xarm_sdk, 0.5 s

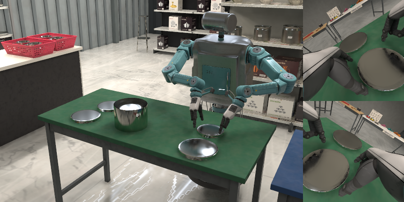R 608 82 46, 0 24 -97, 100 0 0, 63, tips 15 -6 125, 15 100 125, 6 44 74. L 608 229 45, 0 -24 -97, -100 0 0, 63, tips 15 6 124, 15 -100 126, 6 -43 75. Base. Camera 2134 717 803, -79 -49 -36, -52 85 -1
right.set_servo_cartesian([607.8, 82.4, 45.8, 179.9, -14.0, 90.0])
right.set_gripper_position(558)
right.move_thumb(15.0, -6.4, 124.7)
right.move_index(14.8, 99.7, 125.5)
right.move_middle(6.2, 43.5, 74.1)
left.set_servo_cartesian([608.0, 228.8, 44.9, 180.0, -14.2, -90.0])
left.set_gripper_position(556)
left.move_thumb(15.0, 6.1, 124.3)
left.move_index(14.8, -99.9, 125.5)
left.move_middle(6.2, -43.4, 74.5)
base.move(0.0, 0.0, 0.0)

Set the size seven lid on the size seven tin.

right.set_servo_cartesian([607.8, 84.3, 13.3, 179.9, -14.0, 90.0])
right.set_gripper_position(382)
right.move_thumb(15.2, 7.2, 124.0)
right.move_index(14.9, 84.5, 124.8)
right.move_middle(5.5, 43.5, 74.2)
left.set_servo_cartesian([608.0, 229.0, 14.0, 180.2, -13.5, -90.0])
left.set_gripper_position(372)
left.move_thumb(15.2, -8.8, 124.5)
left.move_index(14.9, -86.1, 126.0)
left.move_middle(6.2, -43.4, 74.9)
